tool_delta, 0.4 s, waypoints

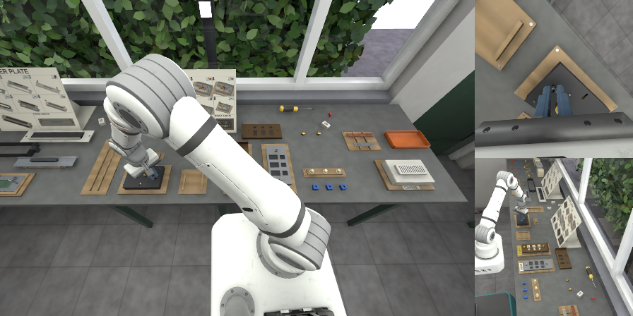R -349 676 349, -1 100 0, -66 0 -75, 10. Base. Camera 742, 0 84 54, 100 0 0

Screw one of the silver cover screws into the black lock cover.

R499499506500500500490 B500500500
